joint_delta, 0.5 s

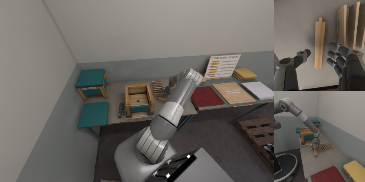R joints 71 67 21 75 -43 50 -13, 407 -550 67, 0 0 -100, 77 -64 0, 55, tips 0 -41 175, 30 38 178, 0 38 178, -30 38 178. Torso joints 863. Base. Head -32 49. Camera 7 115 970, 56 -34 -75, -52 -85 0

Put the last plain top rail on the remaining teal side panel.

R492534490482501476509459t500517500i500483500m500485500r500486500 B500500500 E501500
